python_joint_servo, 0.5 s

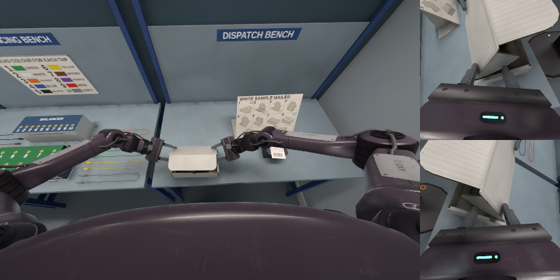R joints 61 46 -102 94 -23 8 13, 453 -44 128, 11 70 -70, 87 27 40, 56. L joints 43 59 -74 87 -43 21 -9, 458 184 128, 8 -71 -70, -86 30 -41, 56. Torso joints 944. Base. Camera 126 -2 790, 53 -2 -85, -3 -100 0
right.servo_j([1.066, 0.809, -1.780, 1.639, -0.397, 0.144, 0.228])
right.gripper.move(0.056)
left.servo_j([0.756, 1.030, -1.297, 1.512, -0.743, 0.363, -0.157])
left.gripper.move(0.056)
torso.move(0.944)
base.move(0.000, 0.000, 0.000)

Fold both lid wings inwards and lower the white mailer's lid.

right.servo_j([1.089, 0.919, -1.762, 1.776, -0.433, 0.105, 0.251])
right.gripper.move(0.070)
left.servo_j([0.757, 0.962, -1.316, 1.410, -0.740, 0.377, -0.192])
base.move(0.000, 0.000, 0.001)
